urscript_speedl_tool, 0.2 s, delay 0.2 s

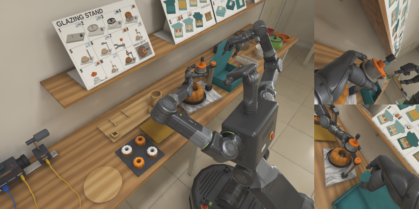R 453 687 1177, -16 99 3, -97 -17 18, 31, tips 15 16 125, 13 80 129, 7 43 74, -10 40 66, -22 39 59. L 269 760 1107, 85 0 53, 53 0 -85, 96, tips 15 9 124, 24 -102 126, 7 -102 126, -10 -40 66, -21 -39 59. Base. Camera 987, 0 69 72, 100 0 0

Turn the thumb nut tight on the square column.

speedl(in_tool([-0.039, -0.066, -0.017, -0.11, -0.01, 0.00]), a=5) # right
rq_move(173) # right
set_thumb([0.000, 0.000, 0.000]) # right
set_index([0.000, 0.000, 0.000]) # right
set_middle([0.000, 0.000, 0.000]) # right
set_ring([0.000, 0.000, 0.000]) # right
set_little([0.000, 0.000, 0.000]) # right
speedl(in_tool([0.000, 0.000, 0.000, 0.00, 0.00, 0.00]), a=5) # left
rq_move(2) # left
set_thumb([0.000, 0.000, 0.000]) # left
set_index([0.000, 0.000, 0.000]) # left
set_middle([0.000, 0.000, 0.000]) # left
set_ring([0.000, 0.000, 0.000]) # left
set_little([0.000, 0.000, 0.000]) # left
set_base([0.000, 0.000, 0.00])
